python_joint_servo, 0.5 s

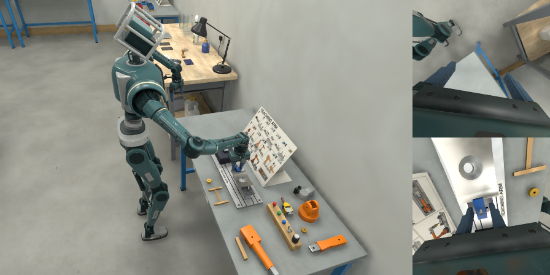R joints 50 50 -64 74 69 -78 -72, 498 -368 852, -1 1 -100, -100 -3 1, 36. L joints 70 85 -96 129 72 -71 1, 301 344 932, 0 0 -100, 71 70 0, 110. Torso joints 486. Base. Camera -34 -1388 1956, 25 74 -62, 96 -28 5
right.servo_j([0.879, 0.872, -1.121, 1.289, 1.197, -1.357, -1.248])
right.gripper.move(0.036)
left.servo_j([1.219, 1.487, -1.672, 2.246, 1.251, -1.236, 0.025])
left.gripper.move(0.110)
torso.move(0.486)
base.move(0.000, 0.000, 0.000)

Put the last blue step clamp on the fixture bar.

right.servo_j([0.971, 0.964, -1.077, 1.396, 1.260, -1.500, -1.247])
left.servo_j([1.219, 1.488, -1.672, 2.247, 1.252, -1.237, 0.025])
